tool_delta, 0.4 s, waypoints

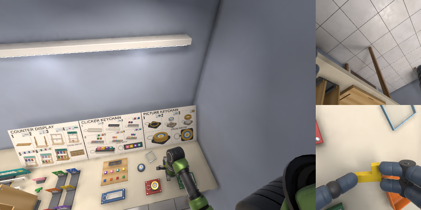R 52 867 314, -20 90 38, -6 -40 91, 24, tips 0 -21 129, 12 20 130, -12 21 130. L -583 775 -125, -33 94 -5, -49 -22 -84, 126, tips 0 75 145, 12 -74 147, -12 -74 147. Base. Camera 1751, 0 69 72, 100 0 0

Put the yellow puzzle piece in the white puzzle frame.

R444478475502492409485t500503499i500498499m500498499 L500500500 B500500500
